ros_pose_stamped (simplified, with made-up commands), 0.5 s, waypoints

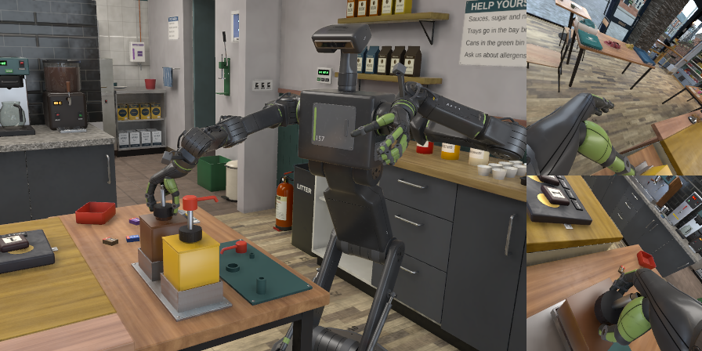R 657 -200 185, 0 0 -100, 18 -98 0, 56, tips 15 10 124, 24 81 125, 5 81 125, -10 43 56, -22 42 51. L 458 311 413, 73 -51 -45, -48 -86 21, 96, tips 15 12 123, 21 -106 124, 4 -106 125, -13 -107 122, -28 -104 102. Base. Camera 1510 836 613, -76 -61 -24, -63 78 2
right_pose: {position: {x: 0.6569, y: -0.1997, z: 0.1846}, orientation: {x: 0.996, y: 0.093, z: 0.001, w: 0.000}}
right_gripper: {position: 0.0560}
right_thumb: {thumb_x: 0.0150, thumb_y: 0.0098, thumb_z: 0.1243}
right_index: {index_x: 0.0240, index_y: 0.0807, index_z: 0.1253}
right_middle: {middle_x: 0.0053, middle_y: 0.0809, middle_z: 0.1248}
right_ring: {ring_x: -0.0104, ring_y: 0.0430, ring_z: 0.0562}
right_little: {little_x: -0.0220, little_y: 0.0418, little_z: 0.0513}
left_pose: {position: {x: 0.4580, y: 0.3115, z: 0.4129}, orientation: {x: 0.836, y: -0.161, z: 0.479, w: 0.215}}
left_gripper: {position: 0.0960}
left_thumb: {thumb_x: 0.0150, thumb_y: 0.0120, thumb_z: 0.1231}
left_index: {index_x: 0.0211, index_y: -0.1057, index_z: 0.1242}
left_middle: {middle_x: 0.0040, middle_y: -0.1062, middle_z: 0.1253}
left_ring: {ring_x: -0.0126, ring_y: -0.1069, ring_z: 0.1215}
left_little: {little_x: -0.0282, little_y: -0.1044, little_z: 0.1022}
base: {forward: 0.0000, left: 0.0000, turn_left: 0.000}

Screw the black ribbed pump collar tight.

right_pose: {position: {x: 0.6582, y: -0.2013, z: 0.1866}, orientation: {x: 0.867, y: 0.498, z: 0.003, w: 0.001}}
right_gripper: {position: 0.0630}
right_thumb: {thumb_x: 0.0149, thumb_y: 0.0080, thumb_z: 0.1243}
right_index: {index_x: 0.0240, index_y: 0.0853, index_z: 0.1253}
right_middle: {middle_x: 0.0063, middle_y: 0.0854, middle_z: 0.1249}
right_ring: {ring_x: -0.0103, ring_y: 0.0404, ring_z: 0.0642}
right_little: {little_x: -0.0217, little_y: 0.0397, little_z: 0.0568}
left_pose: {position: {x: 0.4576, y: 0.3122, z: 0.4132}, orientation: {x: 0.835, y: -0.161, z: 0.480, w: 0.215}}
base: {forward: -0.0001, left: -0.0001, turn_left: -0.001}
